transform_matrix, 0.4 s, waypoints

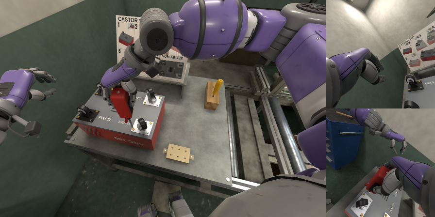R 360 31 338, -6 6 -100, 27 96 5, 35, tips 18 20 125, 24 71 126, 7 70 125, -10 44 56. L 475 242 360, 69 -12 -71, -70 12 -71, 17, tips 15 -31 124, 21 -63 125, 4 -63 126, -13 -64 121. Base. Head -17 53. Camera 88 -21 636, 57 -17 -80, -28 -96 0
right matrix: -0.961 0.270 -0.056 0.360 0.267 0.962 0.062 0.031 0.071 0.045 -0.996 0.338; gripper: 0.035; thumb: 0.018 0.020 0.125; index: 0.024 0.071 0.126; middle: 0.007 0.070 0.125; ring: -0.010 0.044 0.056
left matrix: -0.167 -0.700 0.695 0.475 -0.986 0.116 -0.120 0.242 0.004 -0.705 -0.709 0.360; gripper: 0.017; thumb: 0.015 -0.031 0.124; index: 0.021 -0.063 0.125; middle: 0.004 -0.063 0.126; ring: -0.013 -0.064 0.121
base: 0.000 0.000 0.000
head: -0.288 0.932

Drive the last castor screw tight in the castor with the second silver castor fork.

right matrix: -0.961 0.271 -0.062 0.360 0.268 0.962 0.060 0.031 0.076 0.041 -0.996 0.328; gripper: 0.020; thumb: 0.020 0.061 0.109; index: 0.021 0.049 0.119; middle: 0.005 0.050 0.117
left matrix: -0.167 -0.699 0.695 0.475 -0.986 0.116 -0.120 0.242 0.004 -0.705 -0.709 0.360; gripper: 0.018
head: -0.287 0.932
